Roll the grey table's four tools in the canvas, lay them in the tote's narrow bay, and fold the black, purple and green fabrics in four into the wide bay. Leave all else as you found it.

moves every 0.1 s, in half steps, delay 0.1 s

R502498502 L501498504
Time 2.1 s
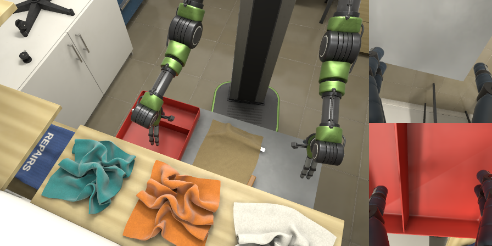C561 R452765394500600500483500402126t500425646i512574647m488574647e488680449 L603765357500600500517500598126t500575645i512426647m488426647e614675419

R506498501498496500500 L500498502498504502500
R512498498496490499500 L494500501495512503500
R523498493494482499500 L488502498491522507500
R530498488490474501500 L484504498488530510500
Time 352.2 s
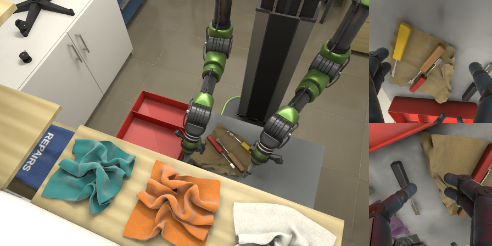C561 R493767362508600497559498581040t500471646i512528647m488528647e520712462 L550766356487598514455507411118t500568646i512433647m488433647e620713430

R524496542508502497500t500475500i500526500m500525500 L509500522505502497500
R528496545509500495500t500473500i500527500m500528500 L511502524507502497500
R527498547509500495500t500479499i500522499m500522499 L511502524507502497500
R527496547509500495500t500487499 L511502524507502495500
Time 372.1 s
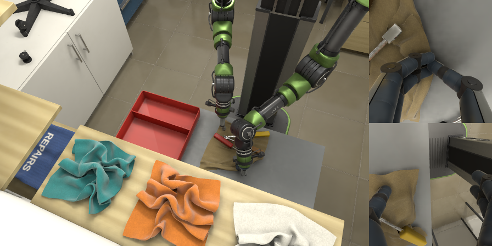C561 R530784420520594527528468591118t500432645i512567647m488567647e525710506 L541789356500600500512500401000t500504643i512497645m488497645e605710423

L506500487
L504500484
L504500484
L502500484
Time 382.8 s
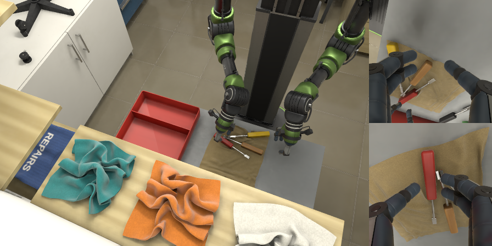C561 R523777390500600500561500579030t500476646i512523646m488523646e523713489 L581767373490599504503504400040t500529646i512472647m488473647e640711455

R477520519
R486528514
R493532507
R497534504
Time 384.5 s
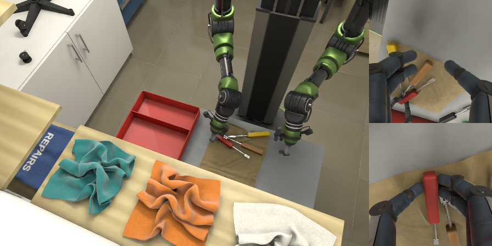C561 R518787394500600500561500579019t500482646i512518647m488518647e523713492 L581767373490599504503504400040t500529646i512472647m488473647e640711455

Rt500515494i500489496m500491497
R500500500t500524489i500482493m500484494
Rt500525487i500479491m500481492
Rt500524488
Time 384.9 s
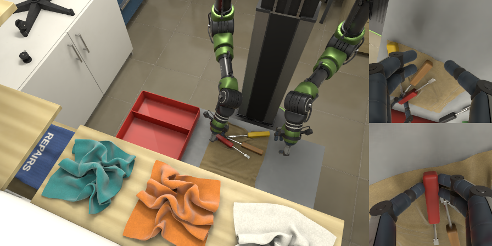C561 R518787394500600500561500579016t500484645i512518647m488518646e523713492 L581767373490599504503504400040t500529646i512472647m488473647e640711455

Rt500522489m500480492
Ri500478491
hold
R502496502
R502492502
R500486500
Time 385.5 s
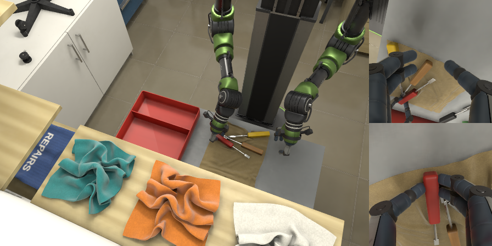C561 R518787394500600500561500579016t500485644i512518647m488518646e523713492 L581767373490599504503504400040t500529646i512472647m488473647e640711455

R498478500
R498474500
R498472500
R498474500
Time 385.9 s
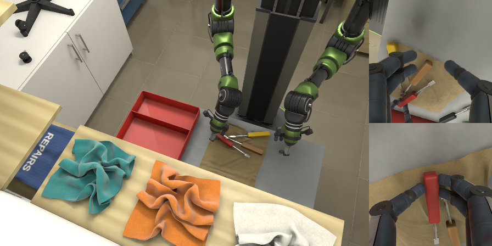C561 R518783393500600500561500579016t500485644i512518647m488518646e523713492 L581767373490599504503504400040t500529646i512472647m488473647e640711455

R500478500
R500486500
hold
hold
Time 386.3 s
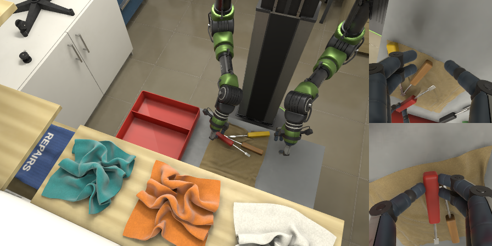C561 R518780393500600500561500579016t500485644i512518647m488518646e523713492 L581767373490599504503504400040t500529646i512472647m488473647e640711455

hold
R493494493500498500500 L497500508498500498500t500499500i500501500m500501500
R484492484t500521491m500479491 L496502514t500495499i500504499m500503499
R474488472498496500500 L493504523498500498500t500499500i500501500m500501500
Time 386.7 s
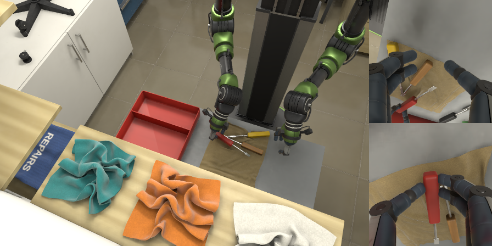C561 R517779392500600501560500580016t500485644i512518647m488518646e524713492 L580767374490599503503504400039t500529646i512472647m488473647e641711455

R465486462 L492504527498500498500t500495499i500504499m500504499
R462484458500496500500 L489504531499502496500t500501500i500499500m500500501
R460484458500496500500 L489504533499502496500
R460484458500496500500 L487506532499502496500i500499500m500499500
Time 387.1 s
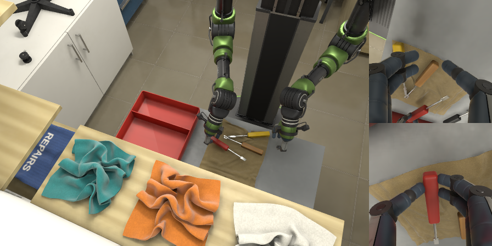C561 R511777386500600500558500581016t500484645i512517647m488517646e524713487 L579768378493600502503503400034t500526645i512475646m488475647e643711456

R460484458500496502500 L487506530499500496500
R462486456500496502500 L487506530499500496500
R464490454500496500500 L487506530499500496500
R465496452498496500500 L485510530
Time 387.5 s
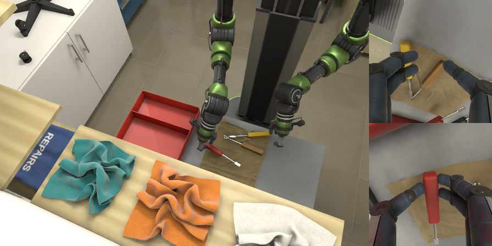C561 R504775378500600501556500583016t500484645i512517647m488517646e524714479 L577769383495600501502501400036t500527645i512474646m488475646e646711455

R465500450498496500500 L486512528499502496500
R467504453498496502500 L484512526
R467504453500496500500 L484512526
R469506451500496500500 L482514524
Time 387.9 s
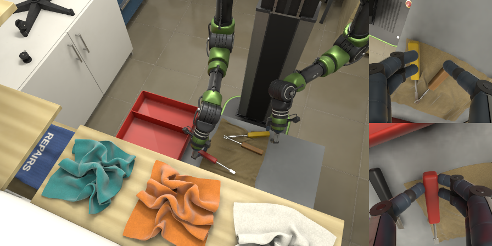C561 R497775369500600500554500584016t500484645i512517647m488517646e523713469 L574771388498600500502500400036t500527645i512474646m488475646e647711453

R467506451500496500500 L482514524500500498500
R471512453498496500500 L482514524
R472518457498496502500 L482514524498500498500
R480534469 L482516524
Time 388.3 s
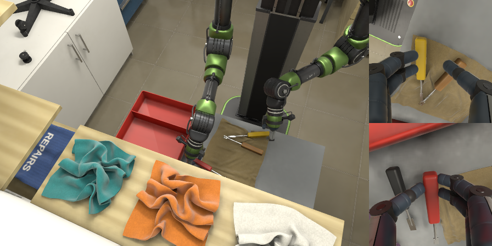C561 R491777360500600500552500585016t500484645i512517647m488517646e520712460 L571774392499600500502500400036t500527645i512474646m488475646e647711450

R488544482 L482514524498500498500
R495544493 L485512520
R498534500 L490508515
R500518502 L495504509
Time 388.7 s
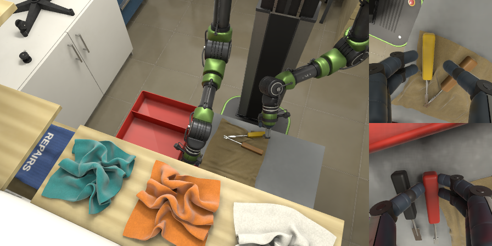C561 R489785356500600500551500586016t500484645i512517647m488517646e518710454 L568777396500600499502499400036t500527645i512474646m488475646e647711448

hold
hold
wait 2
Rt500516493i500484493m500484493 L502504500500498500500
Rt500506498i500494498m500494498 L502510500500496500500
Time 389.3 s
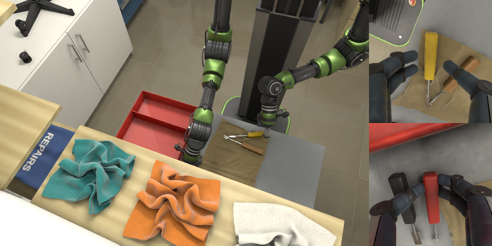C561 R489786357499600500551500586016t500484645i512517647m488517646e518710453 L567777396500600500502500400036t500527645i512474646m488475646e646711447

R502500502t500499500i500501500m500501500 L504518501500494500500
Rt500498500i500502500m500502500 L506522503500494500500
Rt500498500i500503500m500503500 L506522503500494500500
L506518503500494500500
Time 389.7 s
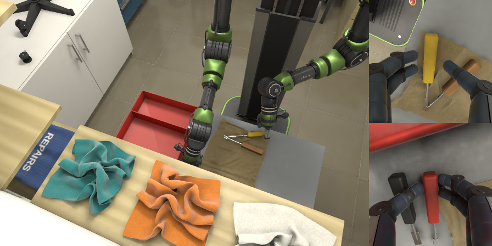C561 R489786357499600500551500586020t500482645i512519647m488519647e518710454 L568780396500600500505500400036t500527645i512474646m488475646e646711447

R500492502 L504514503
R500484500 L502514502
R500472500 L500518502
R500466500t500499500 L502522502
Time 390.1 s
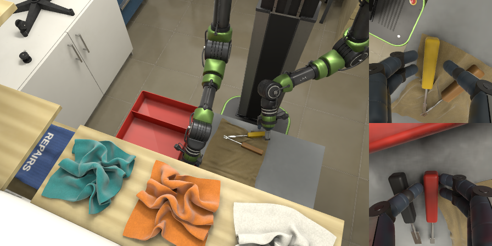C561 R489786357499600500551500586023t500481645i512521647m488520646e518710454 L568783396500600500507500400036t500527645i512474646m488475646e646712447

R502468502 L502520502
R502474502t500495500i500503500m500503500 L502516500t500497500i500503500m500503500
R502484498t500487500i500512500m500512500 Lt500496500i500504500m500504500
R503492492t500479500i500520500m500520500
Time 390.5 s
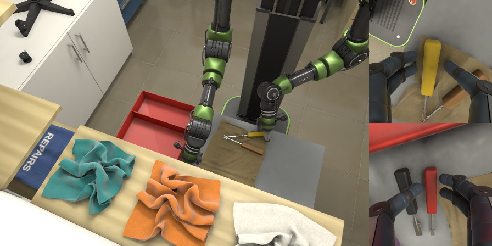C561 R489780357500600500552501586025t500479645i512521647m488521646e518710455 L569787396500600500507500400035t500527645i512474646m488475646e645712447

R506496487t500475500i500524500m500524500 L500500502t500496500i500504500m500504500
R509496483m500518500 Lt500496500i500504500m500504500
R509498483 Lt500496500i500504500m500504500
R511498481 Lt500496500i500504500m500504500
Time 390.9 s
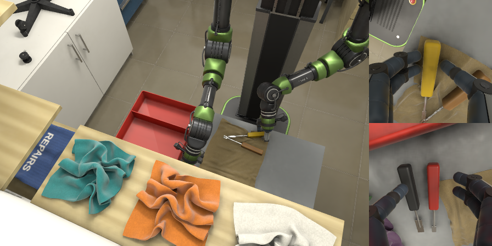C561 R490779354499600500551500586072t500455646i512544647m488543647e518710453 L568787396500600500507500400025t500522645i512479646m488480646e645712447

R511498481 Lt500496500i500504500m500504500
R511496481 Lt500496500i500504500m500504500
R509498481 Lt500499500i500499500m500501500
R509498481 Lt500491497i500506498m500507498
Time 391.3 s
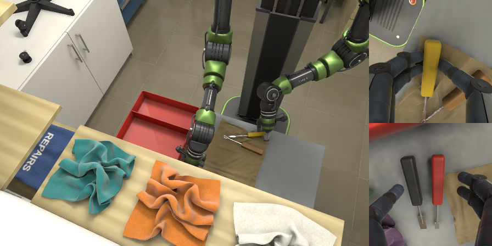C561 R492779351499600500551500586079t500451645i512547647m488547647e518709450 L568787396500600500507500400019t500519646i512482646m488482647e645712447

R506498485 Lt500482492i500513495m500514495
R506496489 Lt500476488i500519492m500520492
R505498497 L500494502m500520491
R502500498 L500488500i500520492m500521491
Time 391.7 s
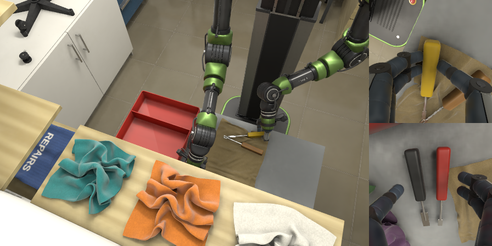C561 R493779348499600500552500586079t500451645i512547647m488547647e518708447 L568787396500600500507500400016t500516644i512483646m488483647e645712447

R502502502 L500480500
R500504502 L502474500
R500504502 L502472500
R500504502 L502472500
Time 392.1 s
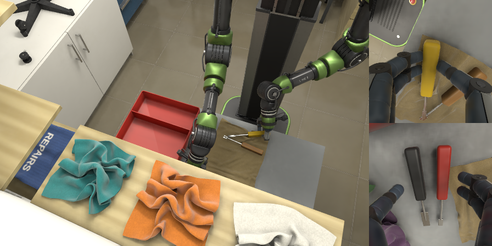C561 R493780347499600500551500586079t500451645i512547647m488547647e518707446 L568784396500600500507500400016t500516644i512483646m488483647e645712447

L500476500
R502502502 L500482500
hold
hold
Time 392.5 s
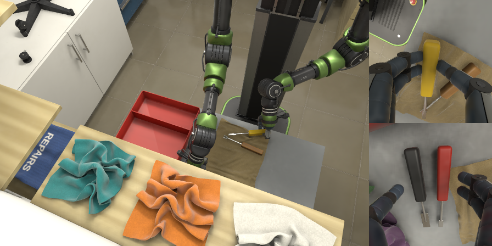C561 R493780347499600500551500586079t500451645i512547647m488547647e518707446 L569780396500600500507500400016t500516644i512483646m488483647e646711447

hold
R500500500 L498498498500508500500
R500502500 L495498493500518500500
R500506502 L492498485500528500500
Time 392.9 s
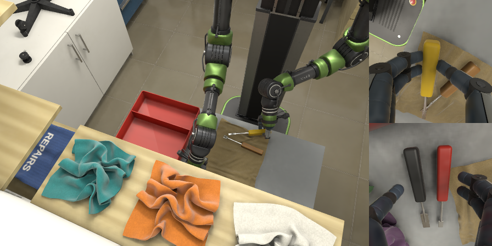C561 R493781347499600500551500586079t500451645i512547647m488547647e518707446 L568780395500600500505500400016t500516644i512483646m488483647e646711447

R500508502 L491498480500536500500
R500510502 L489498478500540502500
R502510500 L489498478498542502500
R502510502 L489500478498542502500
